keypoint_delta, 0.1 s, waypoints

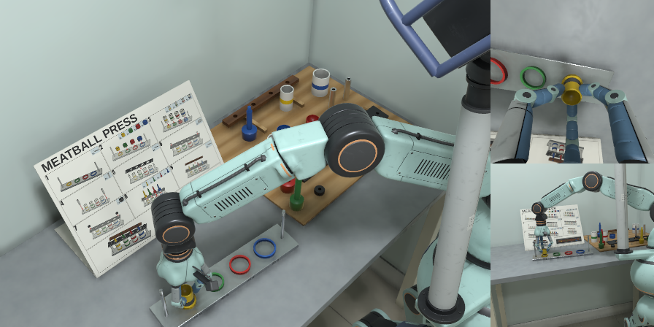R -135 1072 640, 1 100 0, -95 0 -33, 26, tips 0 -22 146, 17 10 146, -18 10 146. Base. Camera 1128, 0 73 69, 100 0 0

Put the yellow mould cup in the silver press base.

R501511499485500495513500504t500516493i482490491m519487489
